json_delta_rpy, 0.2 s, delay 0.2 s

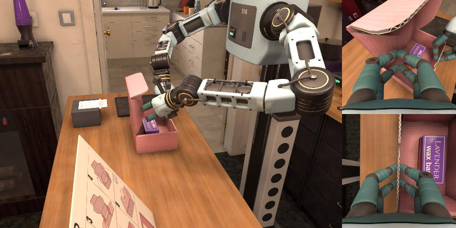R 392 4 56, -1 47 -88, 100 2 0, 0, tips 19 -7 130, 19 6 130, -19 5 130, -19 -7 130. L 489 138 144, 44 -67 -60, -84 -55 0, 0, tips 18 4 131, 19 -7 131, -19 -6 131, -19 5 131. Base. Camera 623 974 570, -22 -86 -45, -97 24 1

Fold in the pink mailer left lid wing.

{"left": {"position": {"x": 7.0, "y": -1.5, "z": -0.5}, "rotation": {"roll": -0.2, "pitch": -0.2, "yaw": 1.6}, "middle": {"middle_x": 0.0, "middle_y": -1.1, "middle_z": 0.0}, "ring": {"ring_x": 0.0, "ring_y": 1.1, "ring_z": 0.0}}}
